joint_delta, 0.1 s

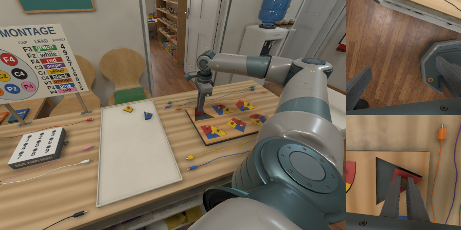R joints 95 87 -99 102 -91 86 -39, 459 -610 51, 0 0 -100, 81 -59 0, 12. L joints -5 121 12 130 118 -76 41, 391 410 228, 0 0 -100, 0 -100 0, 128. Torso joints 620. Base. Head -45 41. Camera 113 -60 554, 53 -53 -66, -71 -71 0

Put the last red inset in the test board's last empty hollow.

R499497500500500499503495 B500500500 E500500
